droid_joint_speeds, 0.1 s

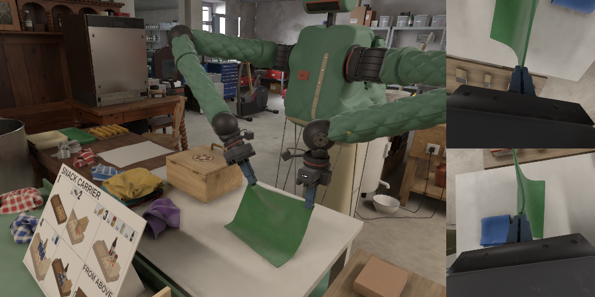R joints 101 17 -125 104 -62 22 139, 676 176 176, -8 61 -79, 97 22 7, 3. L joints 101 66 -120 119 83 -70 -29, 645 380 172, 1 0 -100, -99 -15 -1, 3. Torso joints 781. Camera 1326 798 616, -60 -72 -35, -77 63 2

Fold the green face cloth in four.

[-0.07, -0.15, -0.30, 0.06, -0.21, -0.31, 0.13, 1.00, -0.29, 0.02, -0.06, 0.09, -0.33, 0.21, 0.17, 0.96, 0.075]
